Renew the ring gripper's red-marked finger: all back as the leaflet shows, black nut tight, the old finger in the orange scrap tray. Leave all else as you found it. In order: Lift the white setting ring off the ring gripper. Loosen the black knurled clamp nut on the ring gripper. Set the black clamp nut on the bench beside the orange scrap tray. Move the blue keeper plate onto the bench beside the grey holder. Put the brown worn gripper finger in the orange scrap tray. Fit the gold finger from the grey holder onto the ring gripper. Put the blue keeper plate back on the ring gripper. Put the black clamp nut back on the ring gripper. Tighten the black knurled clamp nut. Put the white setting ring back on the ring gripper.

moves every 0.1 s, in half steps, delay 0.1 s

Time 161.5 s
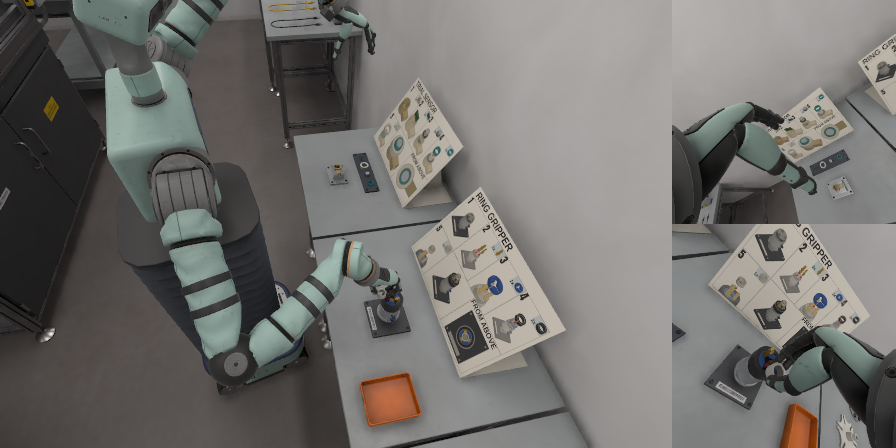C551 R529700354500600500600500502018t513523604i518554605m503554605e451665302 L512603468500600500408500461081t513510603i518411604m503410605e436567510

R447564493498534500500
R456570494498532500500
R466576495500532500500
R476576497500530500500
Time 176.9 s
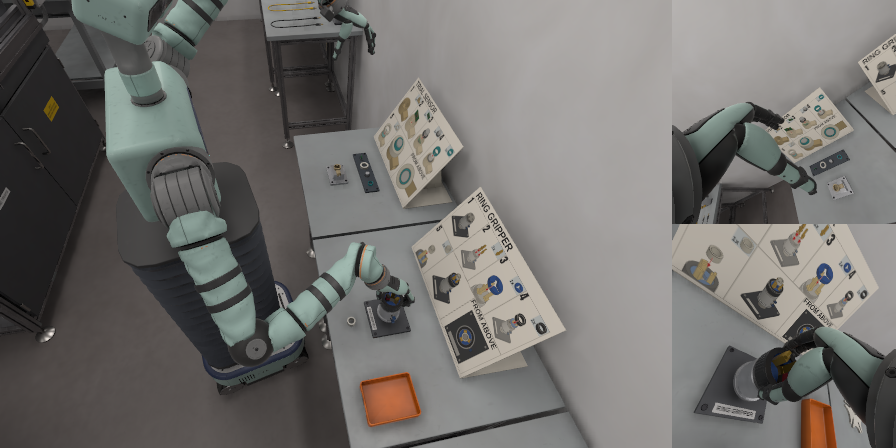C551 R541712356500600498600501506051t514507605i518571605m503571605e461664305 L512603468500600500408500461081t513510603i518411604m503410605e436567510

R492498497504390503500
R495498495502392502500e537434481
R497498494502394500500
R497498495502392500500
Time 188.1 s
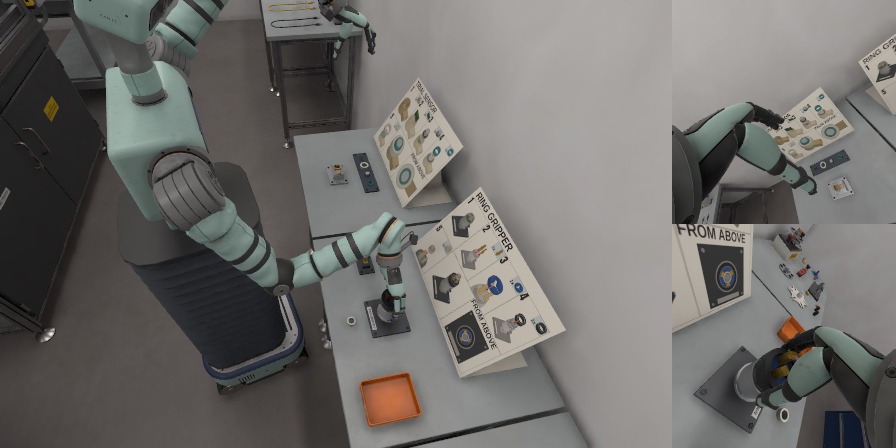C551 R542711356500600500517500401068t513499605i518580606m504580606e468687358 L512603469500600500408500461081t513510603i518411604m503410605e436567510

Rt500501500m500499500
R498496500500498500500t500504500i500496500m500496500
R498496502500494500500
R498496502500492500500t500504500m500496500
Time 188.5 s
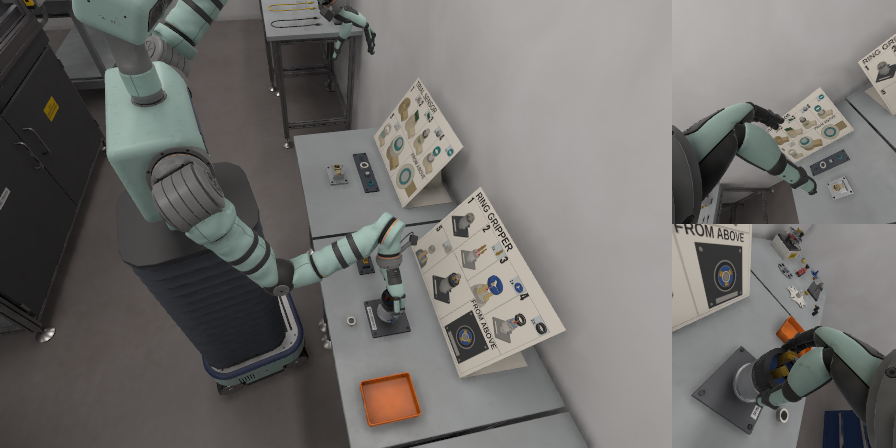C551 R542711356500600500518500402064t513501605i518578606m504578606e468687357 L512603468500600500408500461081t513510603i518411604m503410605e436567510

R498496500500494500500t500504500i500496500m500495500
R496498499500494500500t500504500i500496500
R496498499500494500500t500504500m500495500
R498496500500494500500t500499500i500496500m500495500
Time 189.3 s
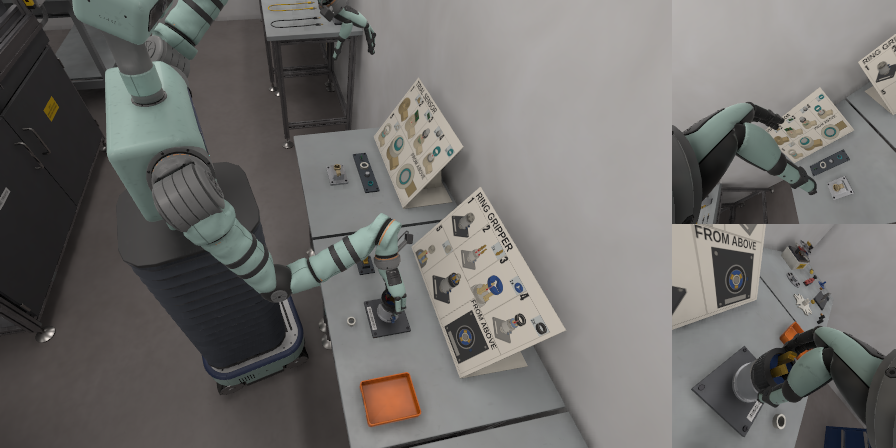C551 R541711355500600500529500404055t513503605i518571606m504571606e467687353 L512603468500600500408500461081t513510603i518411604m503410605e436567510

R498496502500450498500t500517499i499491499m500494499
R498496502500424500500
R496496499500402500500t500515499i500490499m500493499e489448347
R494496499502392502500
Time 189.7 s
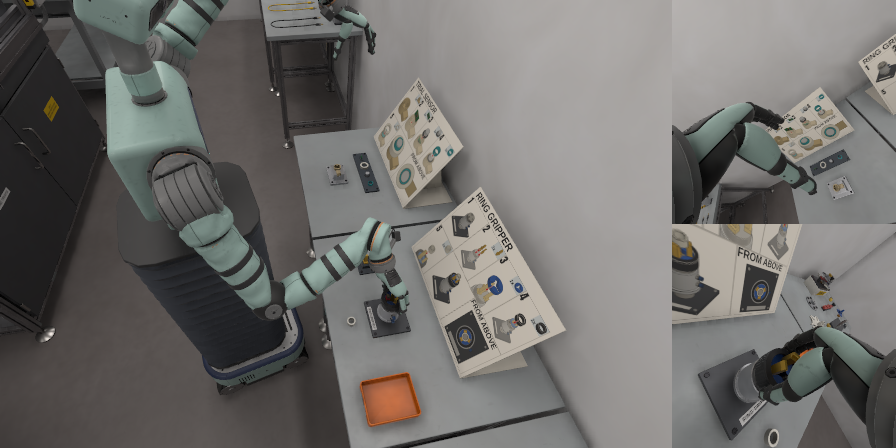C551 R542711356501600499575499434051t514506605i517570605m503571605e464682329 L512603469500600500408500461081t513510603i518411604m503410605e436567510

R494496499502390502500
R494496501502390500500t498515498
R494496501502390500500
R492498501502390502500
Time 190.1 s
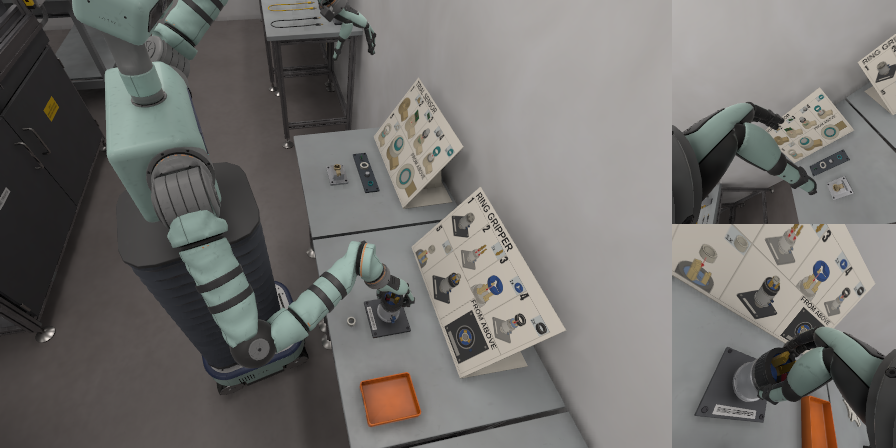C551 R541711356500600499600500502051t514507605i518570605m503571605e463662304 L512603468500600500408500461081t513510603i518411604m503410605e436567510

R492498499502392502500
R495496495502394500500
R497496492502398500500t501513499i500489499m501491499
R499496494502396502500
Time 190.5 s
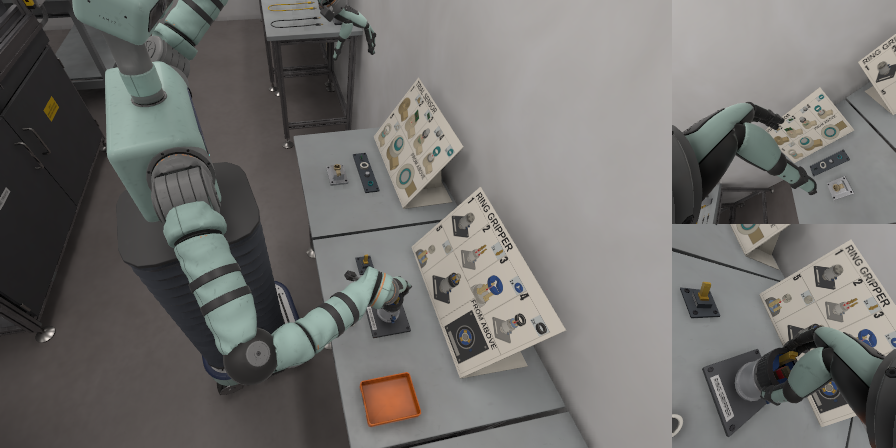C551 R540711356500600498567501574051t513508604i518571605m503572605e469647299 L512603468500600500408500461081t513510603i518411604m503410605e436567510

R497496495502392502500
R497496495502392500500
R499496496500390500500
R498496498500390500500
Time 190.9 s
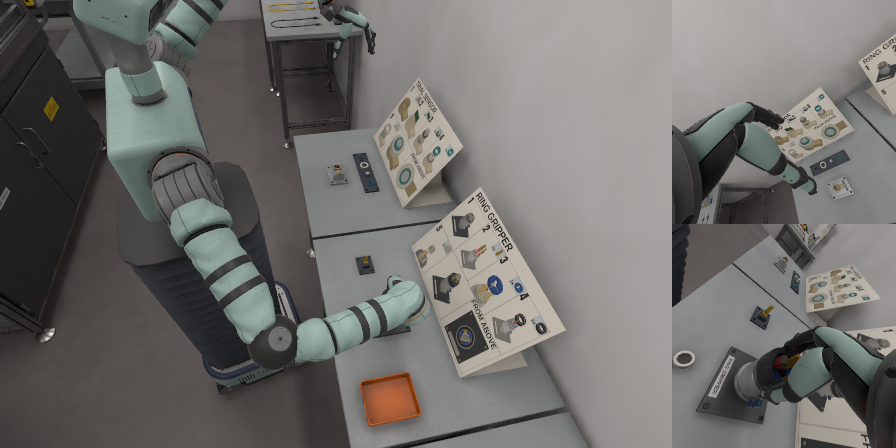C551 R540711356500600500491500600051t513508604i518571605m503572605e481651309 L512603468500600500408500461081t513510603i518411604m503410605e436567510

R498496498498392502500
R500496498498392502500
R500496498498390500500
R500494498498404500500
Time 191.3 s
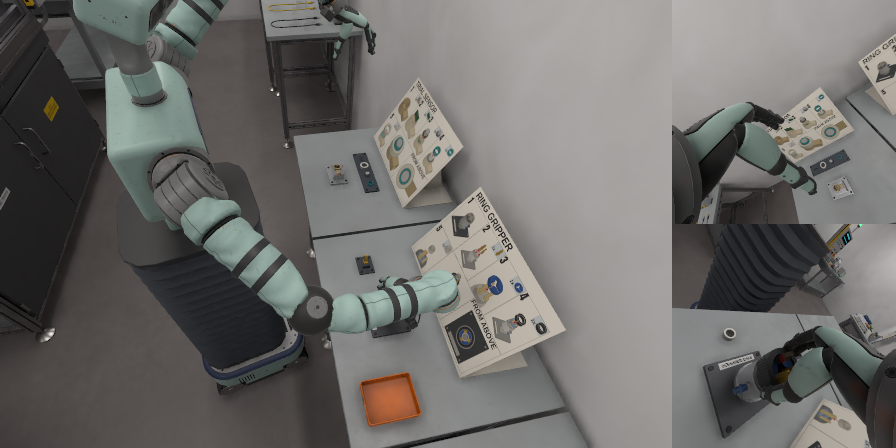C551 R540711355500600501420499561051t512507604i518570605m503571605e495650326 L512603468500600500408500461081t513510603i518411604m503410605e436567510

R500494500496424499500
R500496500496452499500
R498496500498480500500
hold
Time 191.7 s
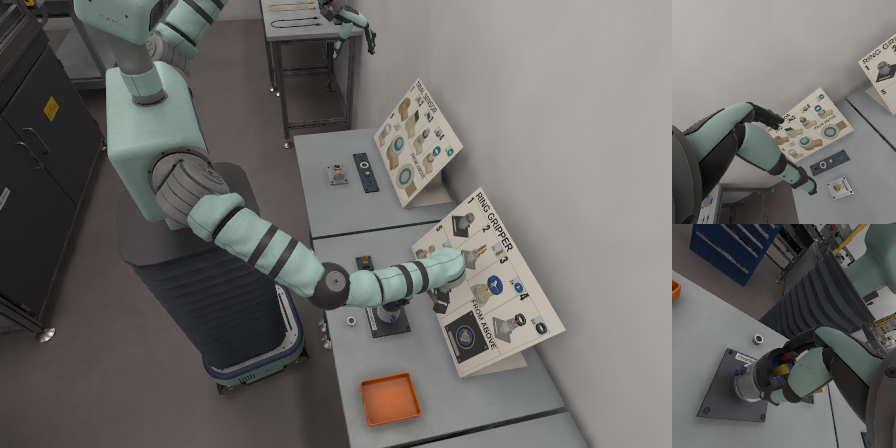C551 R541711355500600500401500517051t513507604i518570605m503571605e498649332 L512603468500600500408500461081t513510603i518411604m503410605e436567510

R498496500
Rt501513499i499491499m501493499
R498496500500502500500t500506500i500496500m500497500
R498496500500506500500t500499500i500501500m500501500
R498496500500508498500t500499500
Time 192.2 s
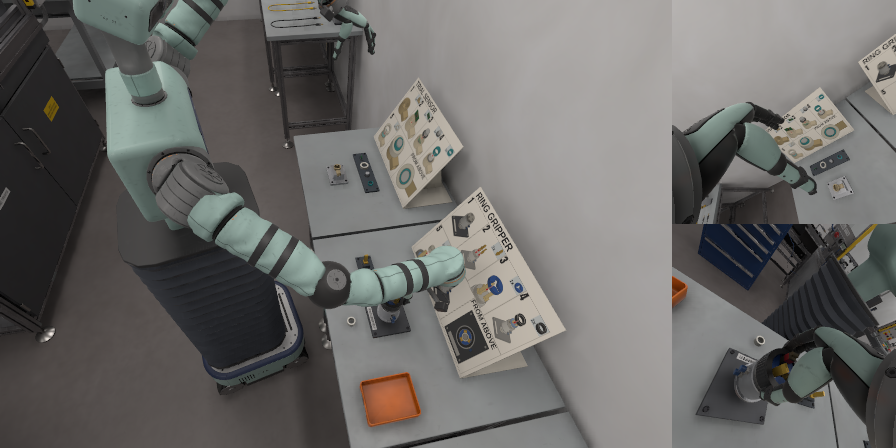C551 R541711355500600500401500517052t512506604i518570605m503571605e498649332 L512603468500600500408500461081t513510603i518411604m503410605e436567510

R498496500500508498500t500498500i500502500m500501500
R498496500500528500500t501498500i500502500m500502500
R496496501500556500500t500496500i500504500m500503500
R495496503500580500500t500494500i500508500m500507500
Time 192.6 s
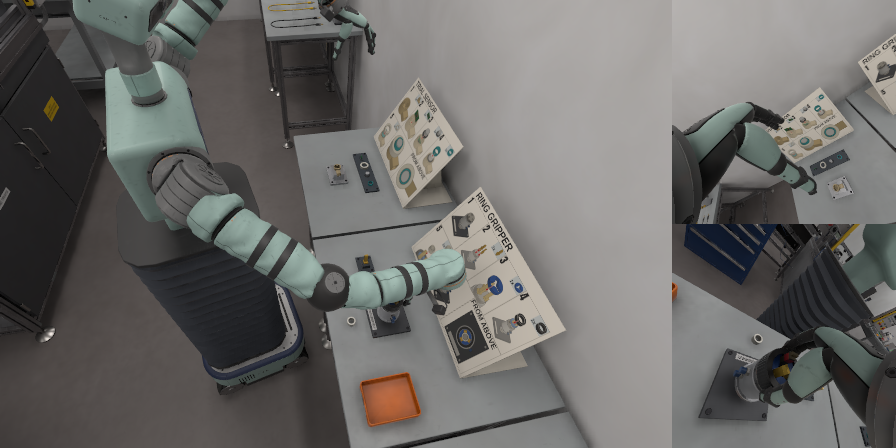C551 R541711355500600500406500534057t512504604i518573605m503574605e496649328 L512603468500600500408500461081t513510603i518411604m503410605e436567510

R495496503500598500500t500495500
R496496501500608498500i499504500m500504500
R494496501502610498500
R496496501502608498500
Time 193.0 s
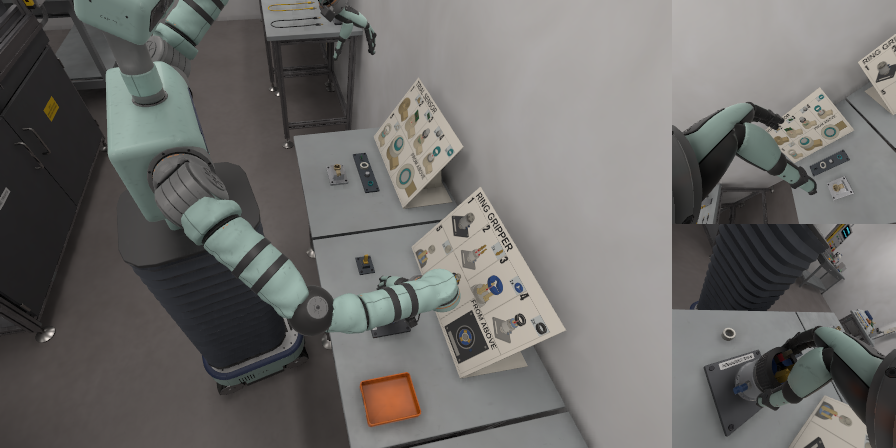C551 R541711355500600498455501589068t512499604i518580605m503580605e485651313 L513603468500600500408500461081t513510603i518411604m503410605e436567510

R498496502502608498500
R497496504502608498500
R497496504500608498500
R497498504500606498500e463474465
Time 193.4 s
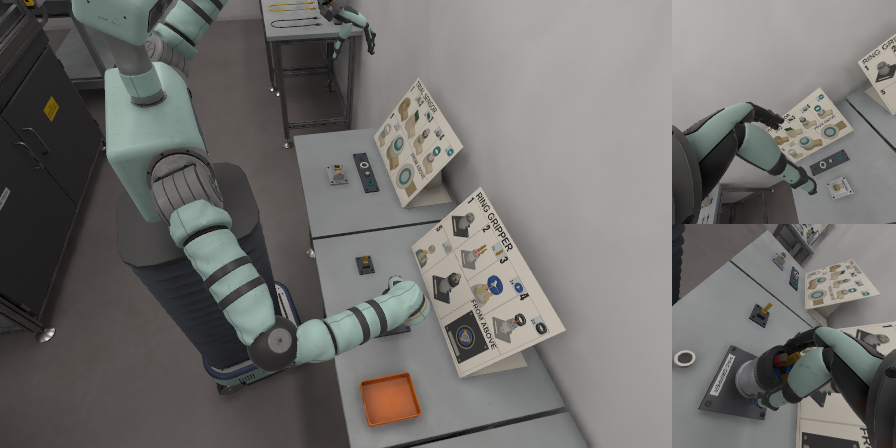C551 R541711355499600498535502593068t512499604i517580605m503580605e472646300 L512603468500600500408500461081t513510603i518411604m503410605e436567510

R495496507503600496500e462514485
R497496508503600496500e459556504
R499496504503606496500e466580526
R502494502501608496500
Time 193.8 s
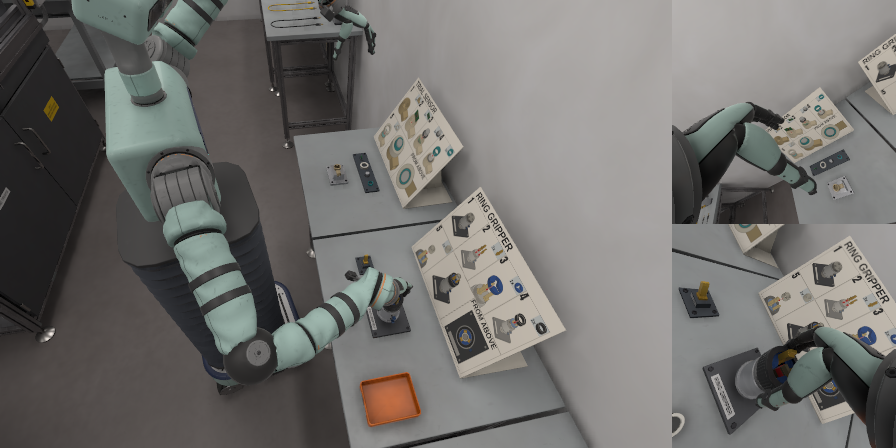C551 R540711356498600500591502541068t513499604i517580605m503580605e464655300 L512603468500600500408500461081t513510603i518411604m503410605e436567510

R502494502499610496500
R502494502498610498500
R502496502498610498500
R500496500496610499500
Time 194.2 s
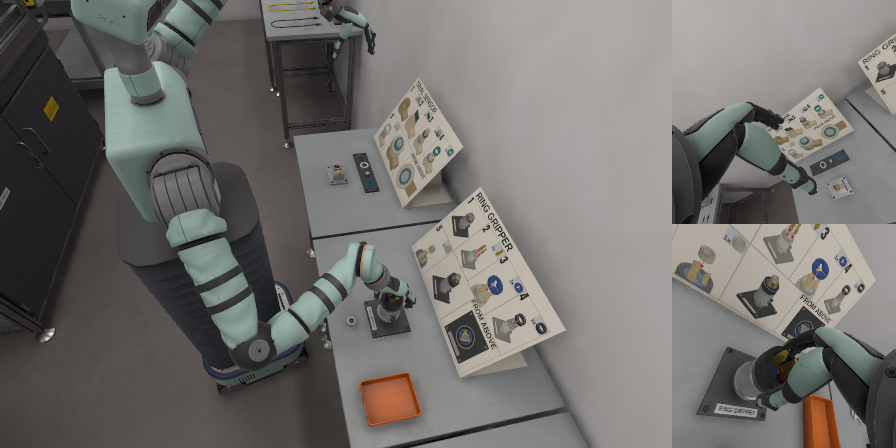C551 R541711356499600502592501460068t513499604i517580605m503580605e464675318 L512603468500600500408500461081t513510603i518411604m503410605e436567510

R500494500496610499500
R498494502496600499500
R495496503496586499500
R495498503496562501500e515510613
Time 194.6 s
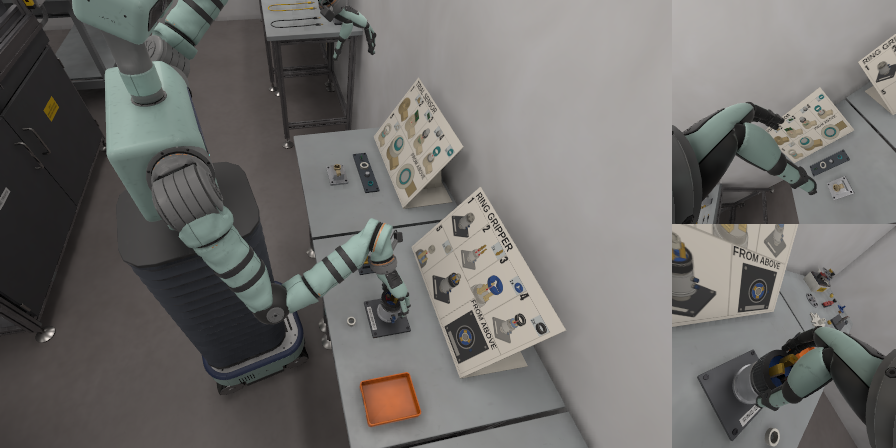C551 R542711355501600502536501407068t513499604i517580605m503580605e467686350 L512603468500600500408500461081t513510603i518411604m503410605e436567510

R494498503496528501500
hold
hold
R498498500
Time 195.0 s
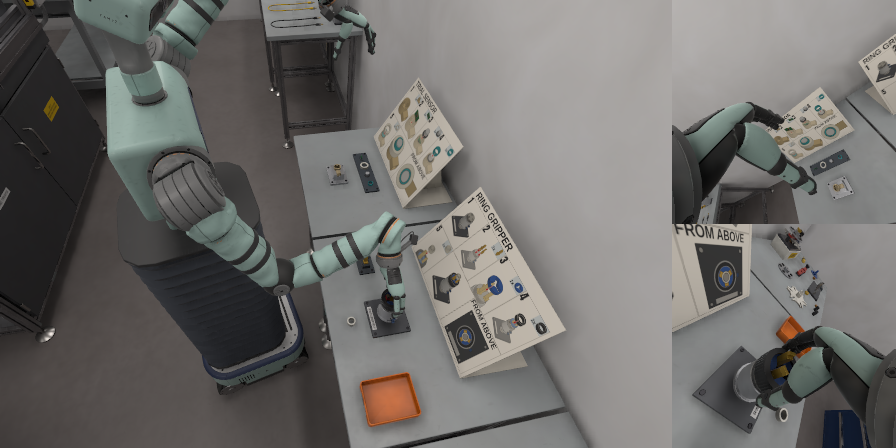C551 R541711356500600500517500401068t513499604i517580605m503580605e468687358 L512603469500600500408500461081t513510603i518411604m503410605e436567510

Rt500506500i500495500m500495500
R498496502500496500500
R498496502500492500500t500506500i500495500m500495500
R498498502500492500500t500506500i500495500m500495500
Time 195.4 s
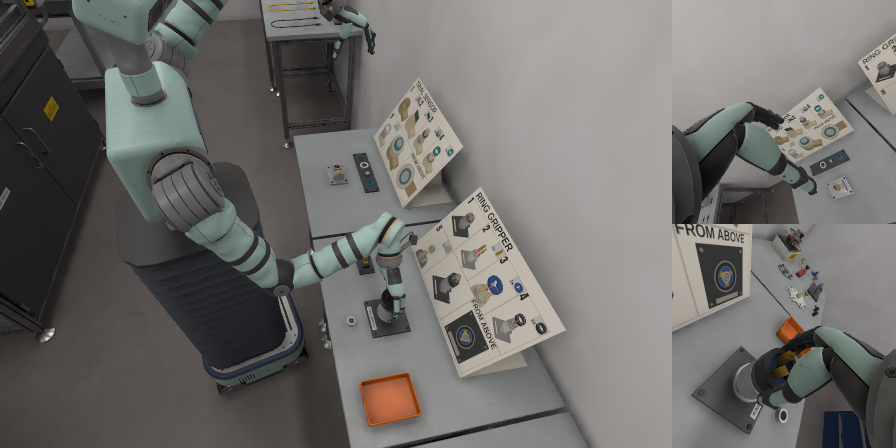C551 R542711356500600500519500402060t513503604i517576605m503576605e468687357 L512603468500600500408500461081t513510603i518411604m503410605e436567510

R498498500500494500500t500506500i500495500m500495500
R498496500500494500500i500495500m500495500
R498496500500494500500t500499500i500495500m500495500
R498496500500494500500t500504500i500498500m500499500
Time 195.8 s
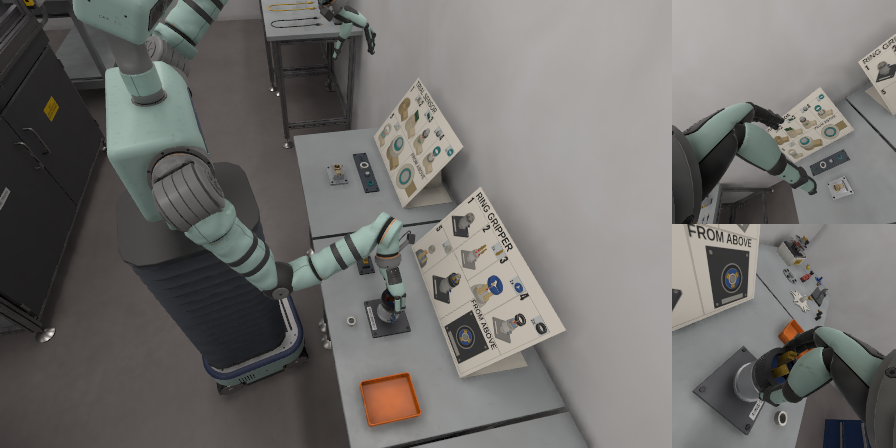C551 R542711356500600500524500403053t513506604i517572605m503572605e468687355 L512603468500600500408500461081t513510603i518411604m503410605e436567510

R498496500500492500500t500511500i500495500m500498500
R496496501500492500500t500518499i500492500m501497499
R496496499500484498500i500491500m501496499
R498496500500466498500t499517498i500490499m501494499
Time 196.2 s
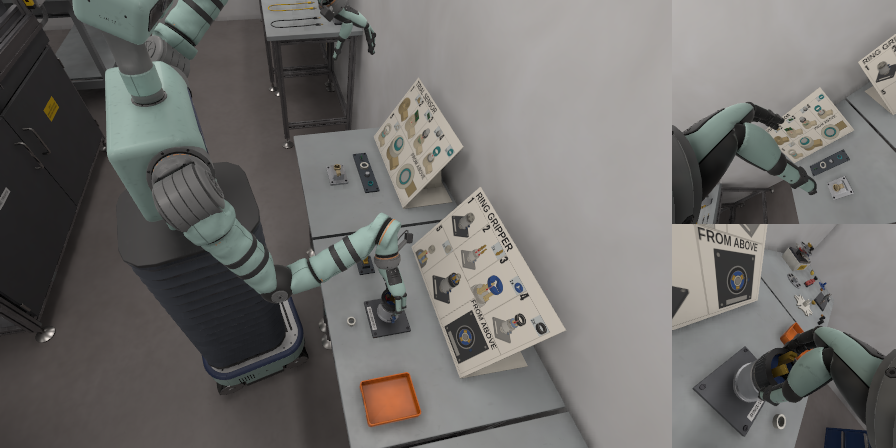C551 R542711356500600500531500405051t514507605i517571605m503572605e466687351 L512603468500600500408500461081t513510603i518411604m503410605e436567510

R498496500500440500500
R498496498500414500500m500494499e489462363
R496496499500400500500
R494496499502396502500
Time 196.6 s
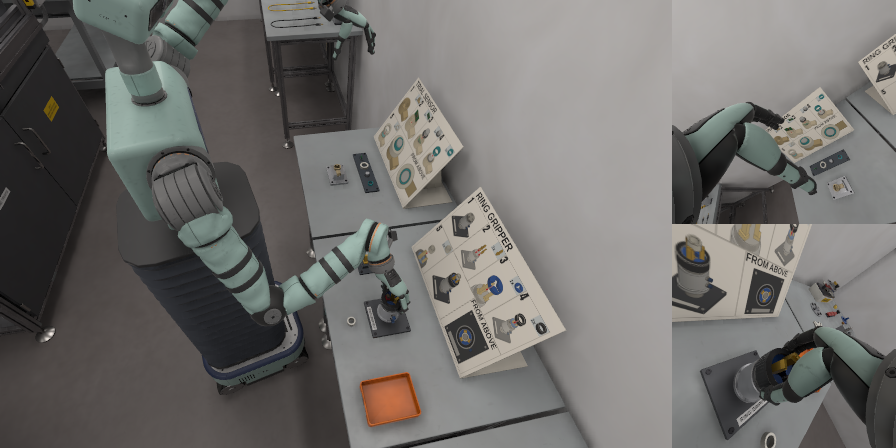C551 R542711356501600499574499432051t513507604i518570605m503571605e464680325 L512603468500600500408500461081t513510603i518411604m503410605e436567510

R494496499502394502500
R494496499502394500500
R494496499502396500500
R494496499502396502500
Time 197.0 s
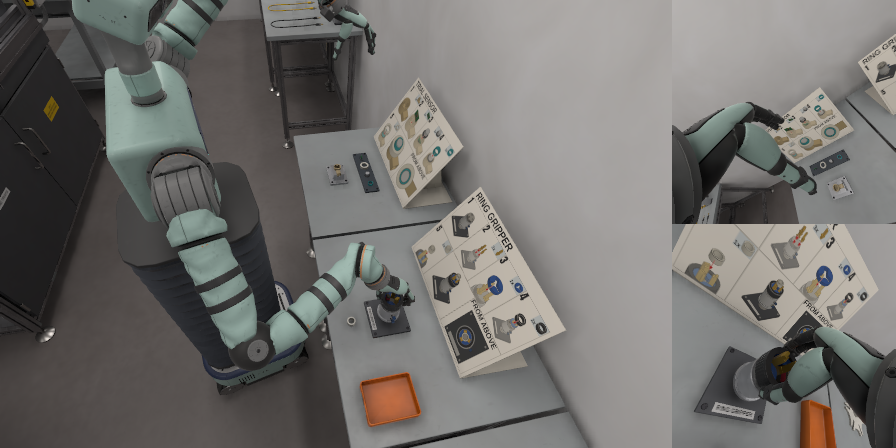C551 R541711356500600499600500506051t514508604i518571605m503572605e463661303 L512603468500600500408500461081t513510603i518411604m503410605e436567510

R494496499502394502500
R495496495502396500500
R497496494502400500500e534472505
R499494496502398500500
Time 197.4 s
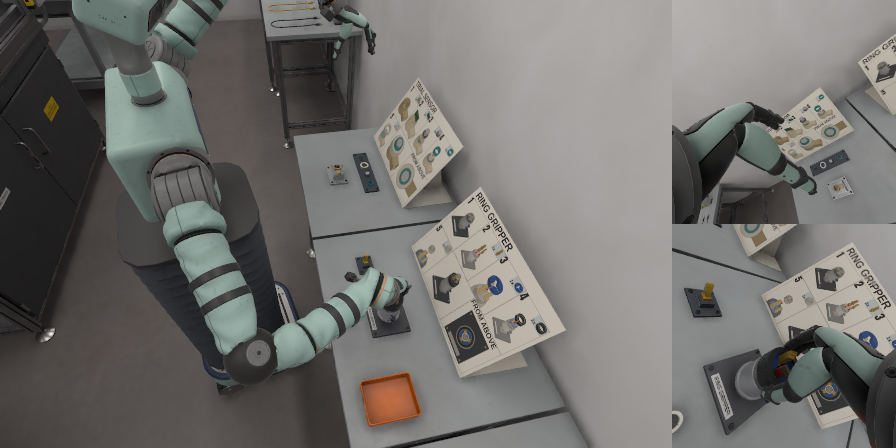C551 R540711356499600498565502576051t513509604i518572605m503573605e470647299 L512603468500600500408500461081t513510603i518411604m503410605e436567510

R498494498502396500500
R498494498502396500500
R498494498502394500500
R500494500500396502500t501514499i499488499m501492499
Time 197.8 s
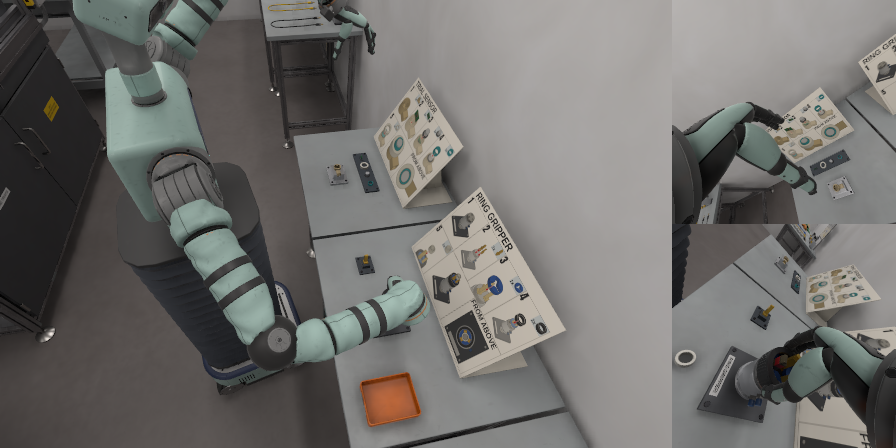C551 R540711355501600500482500598051t512509604i518572605m503573605e481651309 L512603468500600500408500461081t513510603i518411604m503410605e436567510

R500494500500396502500
R498494500500396500500
R500494500498408500500
R500494500498428500500
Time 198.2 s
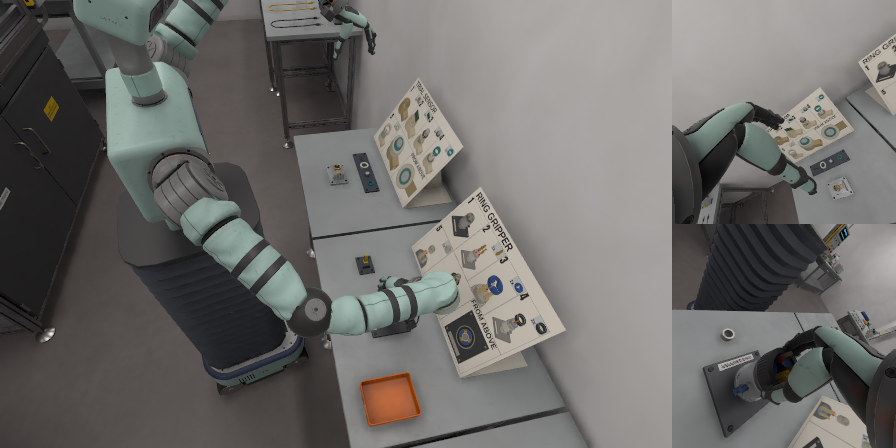C551 R541711355500600501424500565051t512508604i518571605m504572605e494650324 L513603468500600500408500461081t513510603i518411604m503410605e436567510

R498492500498454500500
R498490502498480500500
R496490501t502516499i500490500
R496490499
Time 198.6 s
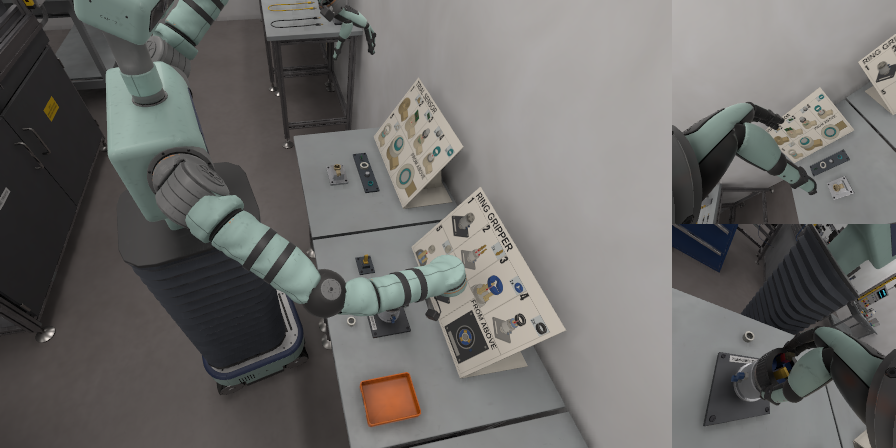C551 R541710355500600500409500541051t512508604i518571605m504572605e496649327 L512603468500600500408500461081t513510603i518411604m503410605e436567510

R498492502
hold
R498494502
hold
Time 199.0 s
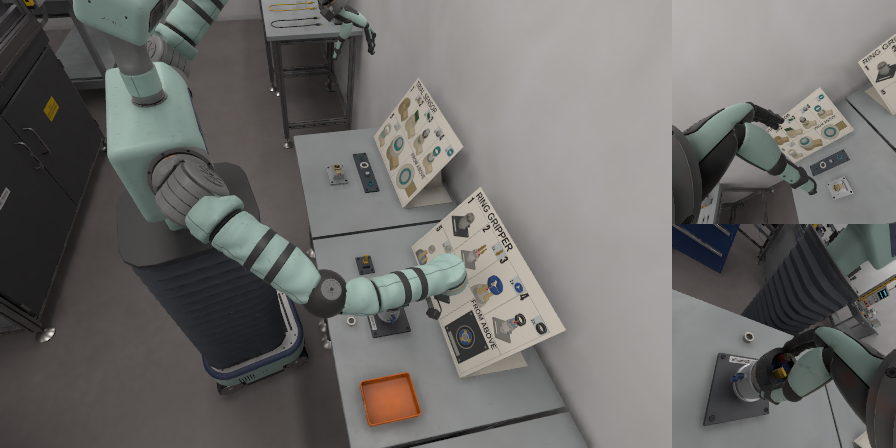C551 R541709355500600500409500541051t513508605i518571605m504572605e496649327 L512603468500600500408500461081t513510603i518411604m503410605e436567510

hold
hold
R496478501
R496460501
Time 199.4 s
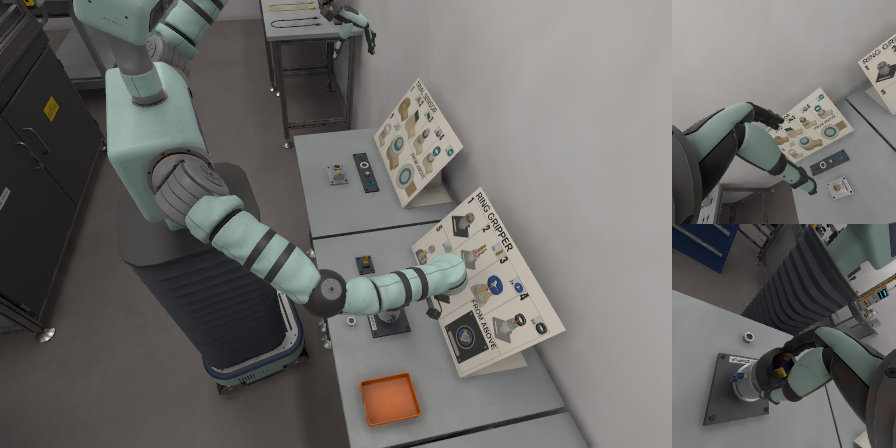C551 R541707355500600500409500541051t513508605i518571605m504572605e496648327 L512603468500600500408500461081t513510603i518411604m503410605e436567510

R496452501
R496452499500504500500
R489458488500516500500
R483468477500526500500
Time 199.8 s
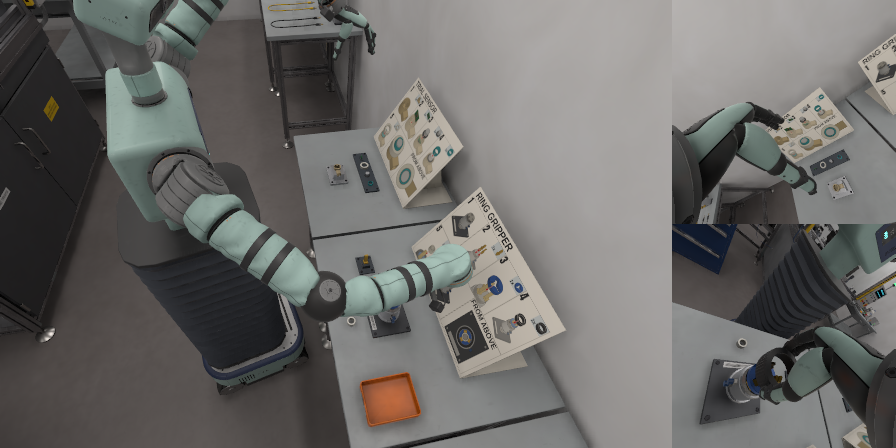C551 R540698354501600500411501546051t513508605i518571605m504572605e495642321 L512603468500600500408500461081t513510603i518411604m503410605e436567510

R478484467500530502500
R477498462502534502500
R477506464502536500500
R478510467500534500500
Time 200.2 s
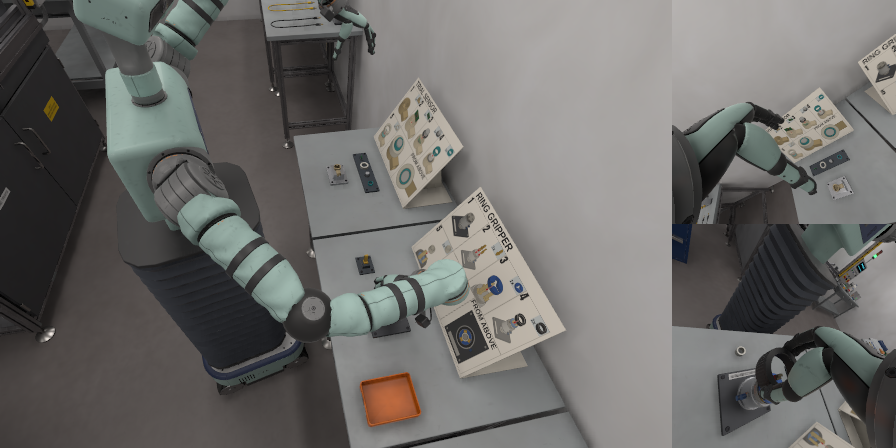C551 R536697346500600500426500567051t513508605i518571605m504572605e488641311 L512603468500600500408500461081t513510603i518411604m503410605e436567510

R480512469500534500500
R480514471500534500500
R482516473500534500500
R481518475500534500500t502516498i499490499m500494499
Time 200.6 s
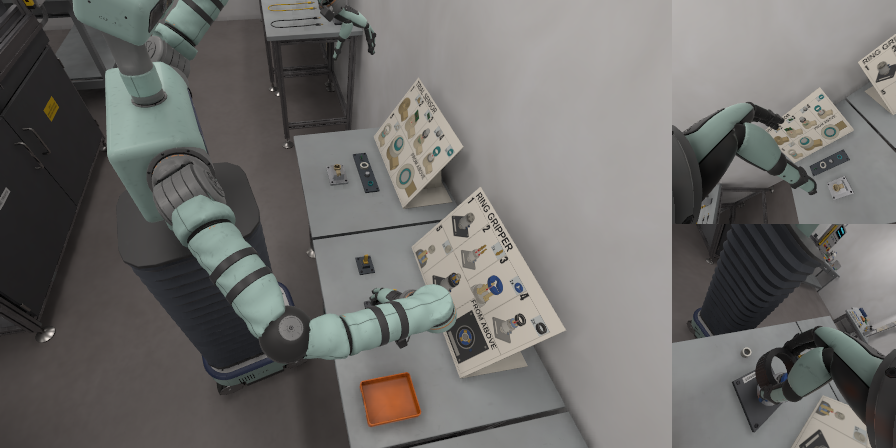C551 R532701339500600500446500584051t513508605i518571605m504572605e480641303 L512603468500600500408500461081t513510603i518411604m503410605e436567510

R483520475500536500500
R485522478500536498500
R485524478500534498500
R485524480500534500500
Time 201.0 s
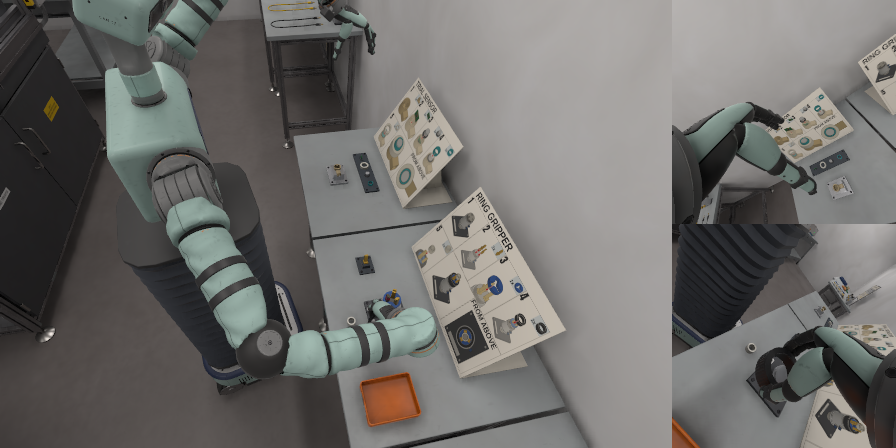C551 R529707334500600500471500596051t514508605i518571605m504572605e471641298 L512603468500600500408500461081t513510603i518411604m503410605e436567510

R486524482500534500500
R488526484500534500500
R488528486500534498500
R488530486500534498500
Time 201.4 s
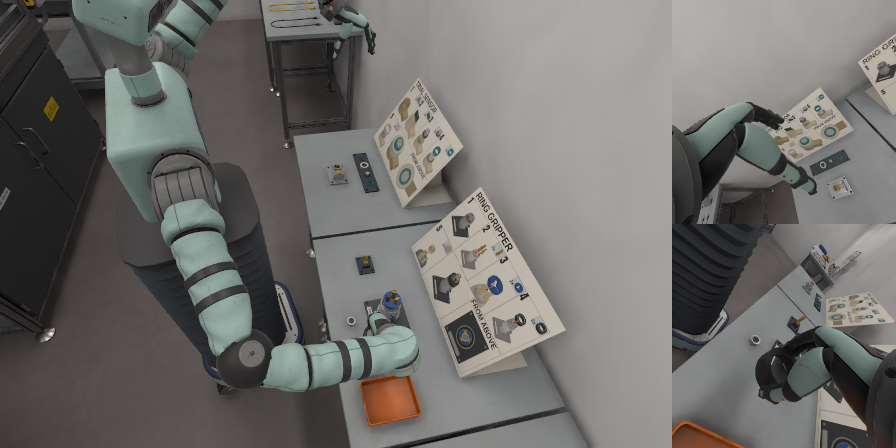C551 R527714330500600500497500600051t514508605i518571605m504571605e464643294 L512603468500600500408500461081t513510603i518411604m503410605e436567510

R488532486500536500500
R489532488500536500500
R491534491500534498500t499516498
R491538493500534498500
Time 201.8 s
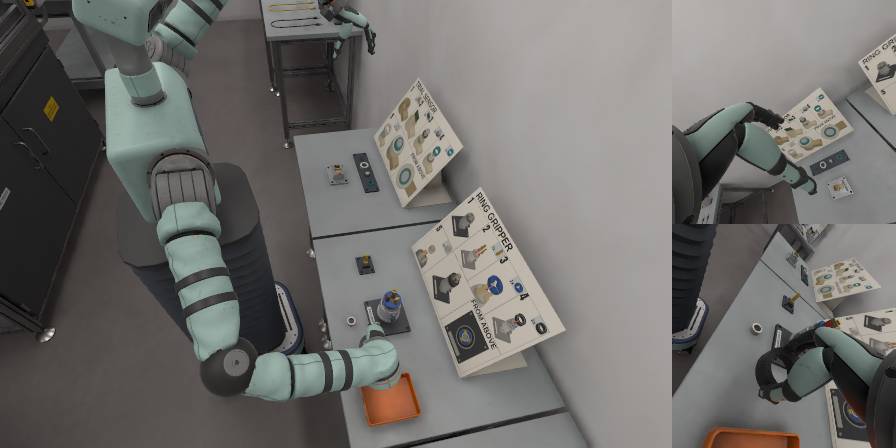C551 R525722327500600500525500597051t514508605i518571605m504572605e458646293 L512603468500600500408500461081t513510603i518411604m503410605e436567510

R493538493498532500500
R494538497498530500500
R496534499500524498500
R498526500500516498500
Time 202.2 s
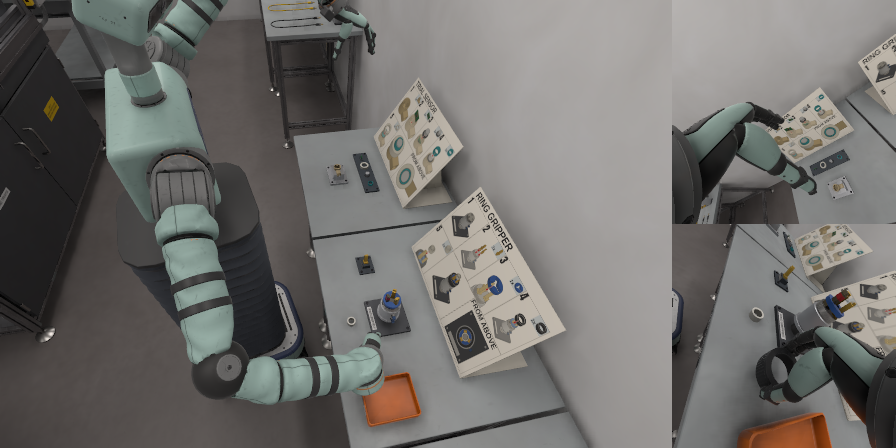C551 R525731326500600500546500589051t513507604i518571605m504572605e455651294 L512603468500600500408500461081t513510603i518411604m503410605e436567510

R498520500
R496516501500502500500
R496508501
R498500502
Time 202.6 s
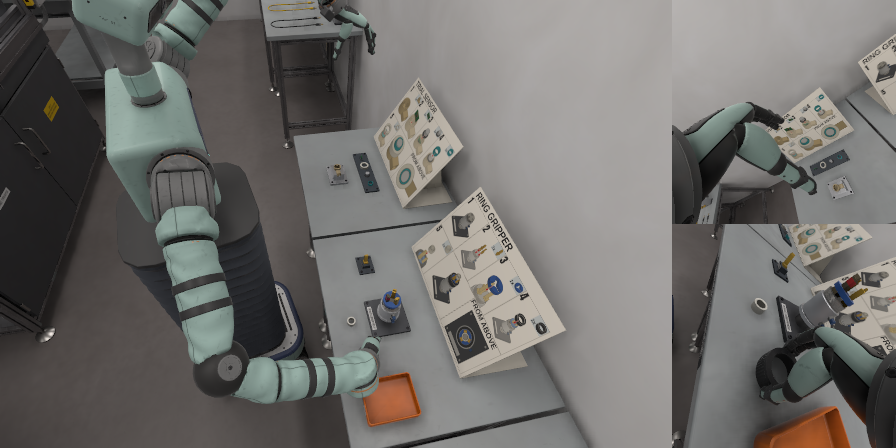C551 R524735326500600500549500587051t513507604i518571605m504572605e454654295 L512603468500600500408500461081t513510603i518411604m503410605e436567510

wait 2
Rt500508500i500495500m500497500
Rt501500500i500499500m500499500
Rt500499500i500501500m500501500
Rt500499500i500502500m500502500
Rt500499500i500503500m500503500
Rt500498500i500503500m500503500
Rt500494500i500506500m500506500
Rt500495500m500504500
hold
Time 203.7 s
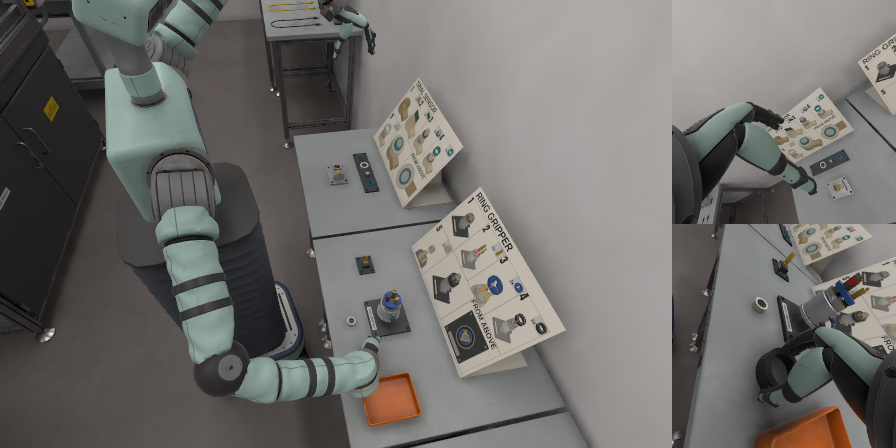C551 R524735326500600500549500587062t513502604i518577605m503577605e454654295 L512603468500600500408500461081t513510603i518411604m503410605e436567510

hold
hold
Rt499500500
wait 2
R498478502t500503500i500498500m500499500
R498458502t500508501i500495501m500497500
R498448500500502500500t500503500i500498500m500499500
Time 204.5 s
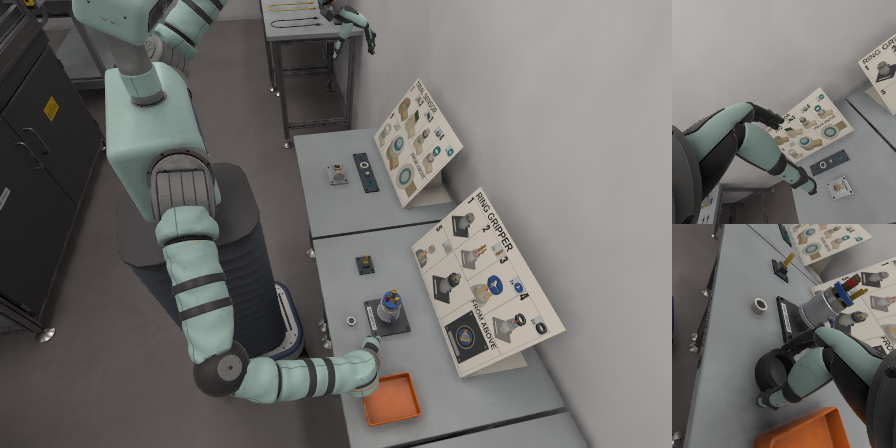C551 R525732326500600500549500587064t513501604i518578605m503578605e454650293 L512603468500600500408500461081t513510603i518411604m503410605e436567510

R498440502500508500500t500499500
R501430508500518500500i500502499e501430476
R508422517500528500500
R511426526500532500500t500499500i500501500
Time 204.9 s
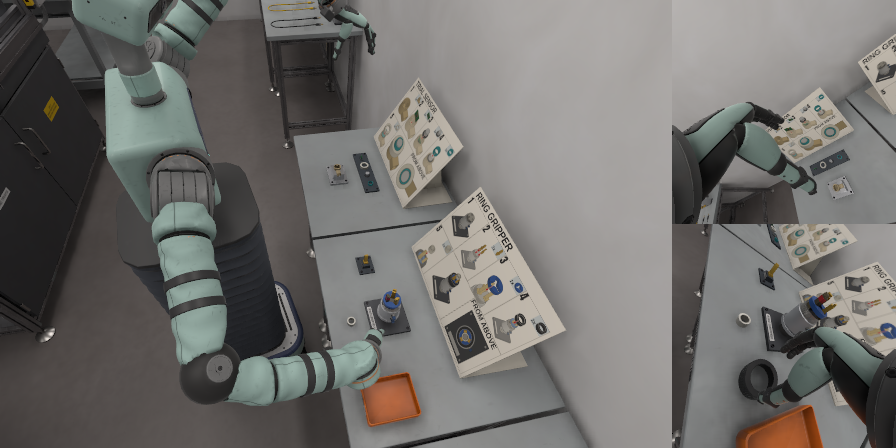C551 R525719327500600499558501582062t513502605i518577605m503577605e455635288 L512603468500600500408500461081t513510603i518411604m503410605e436567510

R513432534500534500500
R517442541500534500500
R520448545502534500500
R521454549502534500500
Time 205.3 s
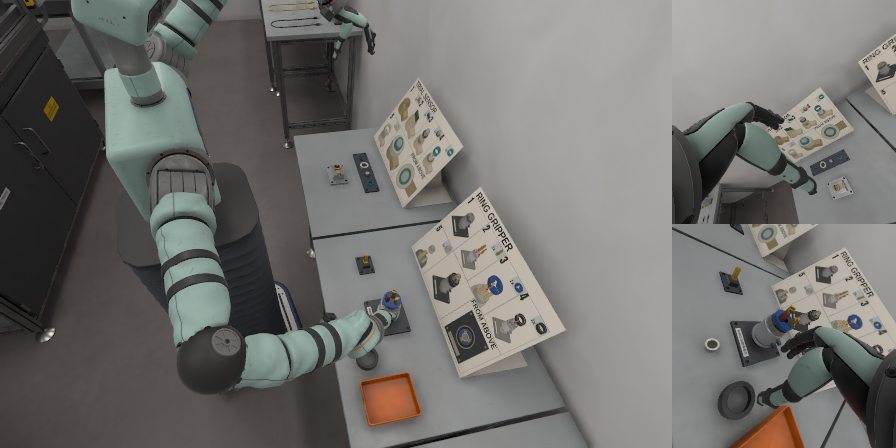C551 R529705334500600499577501564063t512501605i518577605m503577605e463615290 L512603468500600500408500461081t513510603i518411604m503410605e436567510

R523462552502534500500
R527470554502536498500
R530480559500536498500
R530502557500534498500
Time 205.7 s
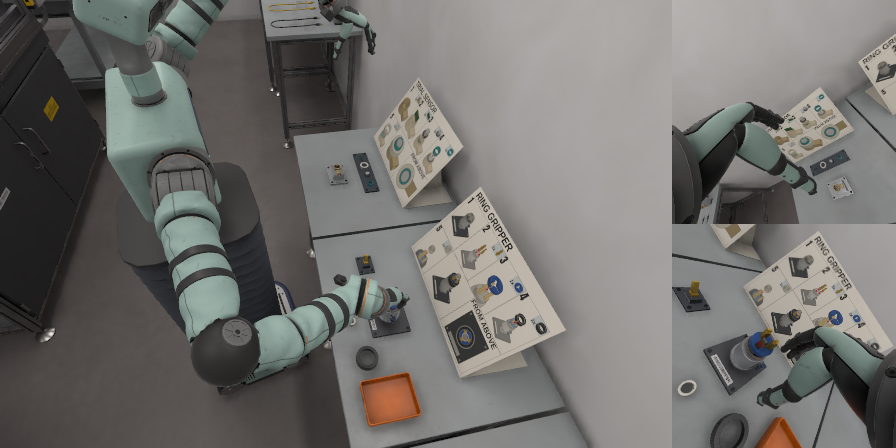C551 R535698346500600500591501542063t512501605i518577605m503577605e466626291 L512603468500600500408500461081t513510603i518411604m503410605e436567510

R527524554500530498500
R517538539500524500500
R505546519500518500500
R497540506500510498500
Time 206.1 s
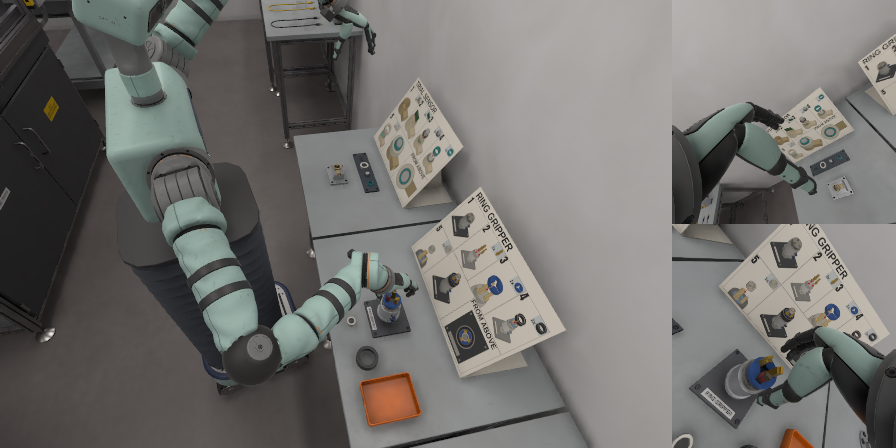C551 R541705356499600500598501522063t512501605i518577605m503577605e470644298 L513603468500600500408500461081t513510603i518411604m503410605e436567510

R494526501
hold
hold
R498498502
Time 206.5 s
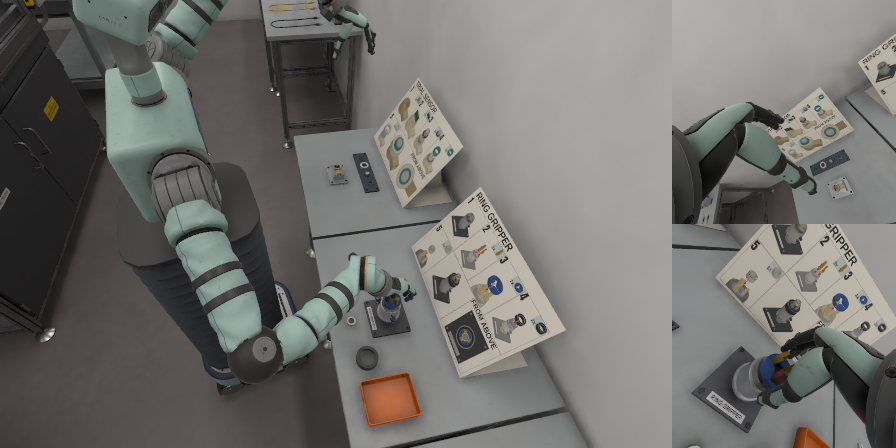C551 R541710356500600500598500519063t512501605i518577605m503577605e469647299 L512603468500600500408500461081t513510603i518411604m503410605e436567510

hold
hold
hold
hold
